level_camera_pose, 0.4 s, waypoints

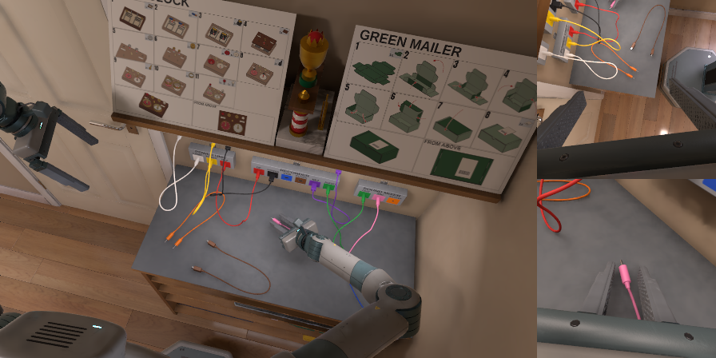R 89 1268 598, -47 60 65, 81 0 58, 35. L -419 796 524, 43 90 3, 8 0 -100, 128. Base. Camera 1285, 4 85 52, 100 -4 0
R522817400453560565581500558035 L395699381543590503508500400128 B500500500

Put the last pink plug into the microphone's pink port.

R522817399453560565581500558000
